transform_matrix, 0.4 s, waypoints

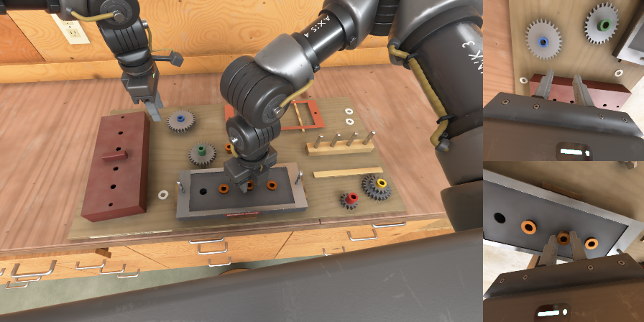R 369 -72 68, 0 0 -100, 42 -91 0, 25. L 588 142 144, 0 0 -100, -100 5 0, 38. Base. Head -9 57. Camera 120 -11 563, 54 -9 -84, -16 -99 0
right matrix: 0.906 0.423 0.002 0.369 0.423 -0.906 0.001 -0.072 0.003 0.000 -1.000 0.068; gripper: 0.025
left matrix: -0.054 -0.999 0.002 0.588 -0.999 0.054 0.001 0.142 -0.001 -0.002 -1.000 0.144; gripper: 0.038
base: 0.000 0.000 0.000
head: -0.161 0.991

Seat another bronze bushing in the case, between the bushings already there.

right matrix: 0.907 0.422 0.004 0.369 0.422 -0.907 0.002 -0.072 0.005 0.000 -1.000 0.058; gripper: 0.000
